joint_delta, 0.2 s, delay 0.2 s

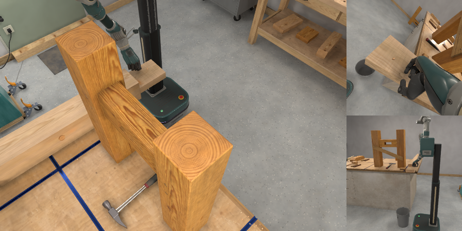R joints -31 113 -51 135 -43 -44 141, 226 -356 1003, -4 0 -100, 100 -2 -4, 9, tips 18 30 106, 18 65 108, 6 43 74, -10 41 66, -21 39 59. Torso joints 905. Camera 1265 -947 2204, -44 37 -82, 66 75 -1

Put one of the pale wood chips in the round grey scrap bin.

R495482496488442477512501t500499500i500499499m500500500r500500500l500500500 T499
